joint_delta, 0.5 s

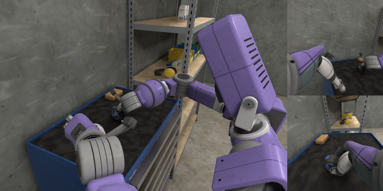R joints 128 24 -95 92 49 -110 165, 644 -148 1000, 63 -2 -77, -3 -100 0, 27, tips 16 25 124, 21 68 126, 4 67 125, -13 66 122. L joints 79 72 -11 120 94 -58 47, 493 205 1171, 22 -70 -68, -93 5 -35, 96, tips 15 12 123, 21 -106 124, 4 -106 125, -13 -107 122. Torso joints 359. Camera 191 549 1497, 37 -82 -44, -90 -43 3

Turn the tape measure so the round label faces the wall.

R517536509543493532449484t502523493i499485496m501492498r500496499 L500500500501500500501500
